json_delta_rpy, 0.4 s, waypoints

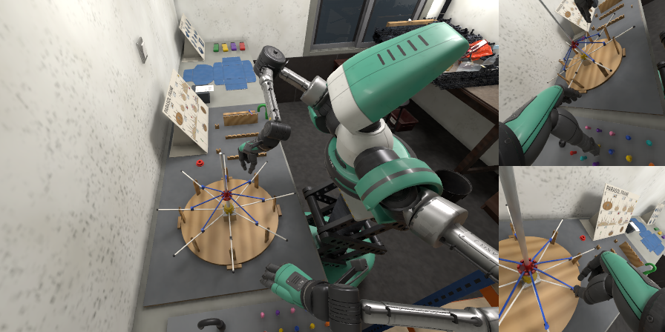R 432 -59 198, 6 15 -99, 59 -80 -8, 3, tips 15 34 124, 15 60 126, 7 44 74, -10 41 66, -21 39 60. L 379 350 177, 0 0 -100, -57 82 0, 96, tips 15 12 123, 21 -106 124, 4 -106 125, -12 -107 122, -28 -104 102. Base. Camera 494 516 826, -8 -68 -73, -99 14 -2

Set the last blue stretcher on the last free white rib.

{"right": {"position": {"x": 7.2, "y": -125.8, "z": -4.0}, "rotation": {"roll": 8.3, "pitch": 3.4, "yaw": -24.8}, "thumb": {"thumb_x": -0.2, "thumb_y": -0.7, "thumb_z": 0.0}, "index": {"index_x": -0.2, "index_y": -0.1, "index_z": 0.0}, "middle": {"middle_x": -0.8, "middle_y": 0.0, "middle_z": -0.1}, "little": {"little_x": 0.7, "little_y": 0.1, "little_z": -0.8}}, "left": {"position": {"x": -0.2, "y": -0.4, "z": -0.3}, "rotation": {"roll": 0.1, "pitch": 0.0, "yaw": 0.0}}, "base": {"forward": -0.1, "left": 0.1, "turn_left": 0.0}}
